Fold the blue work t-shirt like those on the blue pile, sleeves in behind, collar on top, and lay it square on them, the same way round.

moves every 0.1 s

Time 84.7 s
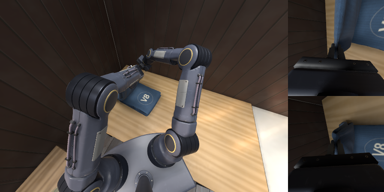C555 R485636416451578538568562461008e543554331 L459636371453580537570560460009e465548285 E480555

R517517489499499499500 L517517489499500499500e514507501
R515514490 L515515490499499499500e511507503
R512513491499499499500 L513513491e509506503
R511511492 L511512492499500499500e508505502
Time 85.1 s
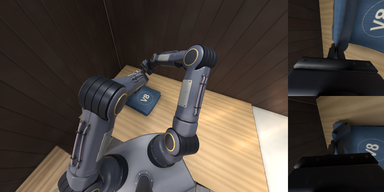C555 R491643413451579537569561461008e548555330 L465643368453581536571558460009e471551285 E480555

R509509493499500500500 L509509493
R507507494499500500500 L507507494499500500500
R504503496
L500500498
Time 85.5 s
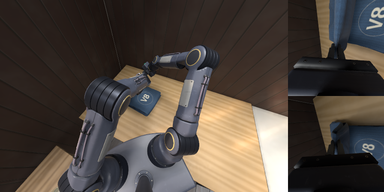C555 R494646411451580536569560460008e551556331 L468646366454582535571558459009e473552286 E480555

hold
hold
R499499499 L500499499
hold
R499499499
R499499499
R499499499
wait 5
